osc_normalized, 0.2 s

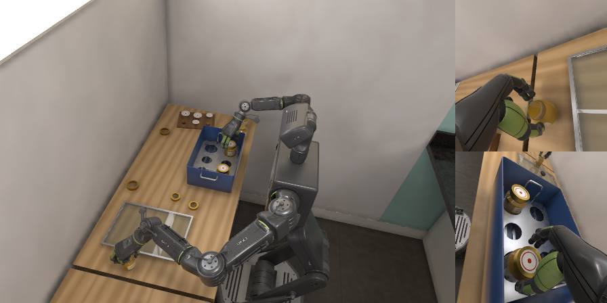R 335 -393 101, -1 0 -100, 51 86 0, 75, tips 15 2 124, 24 92 125, 6 92 125, -10 41 62, -22 40 57. L 599 368 69, -1 0 -100, -87 -49 1, 51, tips 15 -14 125, 23 -80 125, 6 -80 125, -10 -40 66, -21 -39 60. Base. Camera 166 1019 1348, 9 -73 -68, -97 -21 9

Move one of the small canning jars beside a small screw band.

[0.000, -0.003, 0.021, 0.000, 0.000, 0.000, -0.55, 0.000, 0.000, 0.000, 0.000, 0.000, 0.000, 0.007, 0.001, 0.000, 0.000, 0.001, 0.006, -0.001, -0.001, 0.007, 0.000, 0.000, 0.000, 0.000, 0.000, 0.000, 0.36, 0.000, -0.032, 0.000, 0.000, 0.040, 0.000, 0.000, 0.040, 0.000, 0.000, 0.000, 0.000, 0.000, 0.000, 0.000, 0.000, 0.000, 0.000]
